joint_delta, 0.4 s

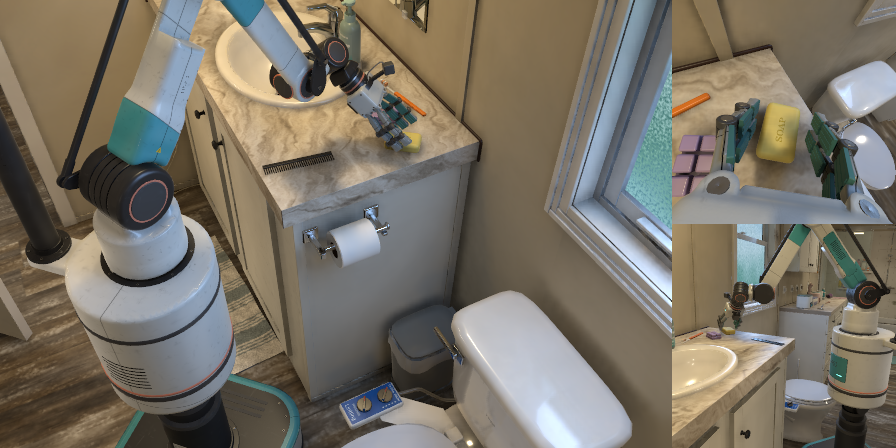R joints 21 39 150 -41 71 -110, 572 -374 554, 7 -69 -72, -99 -11 0, 73. Torso joints 133. Camera -706 -687 1604, 65 25 -72, 33 -94 -3

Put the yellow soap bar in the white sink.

R501511509502500499500
